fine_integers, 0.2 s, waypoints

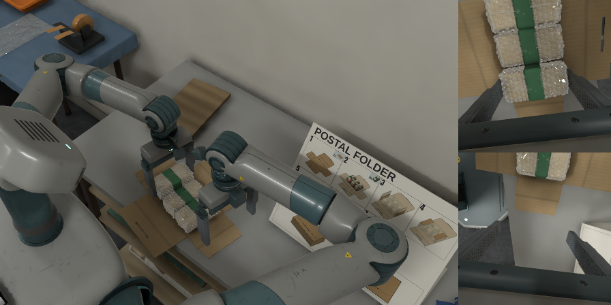R 433 -23 123, 0 0 -100, 100 -8 0, 128. L 454 229 42, 0 0 -100, -100 9 0, 112. Base. Camera -34 -535 1167, 45 49 -75, 73 -69 -1
43323,-2254,12284,23077,21279,15,12800,45371,22877,4201,-21168,23193,-44,11234,0,0,0

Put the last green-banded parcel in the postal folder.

43323,-2251,12282,23086,21273,12,12800,45392,22883,2293,-21217,23119,-86,10700,52,-83,0
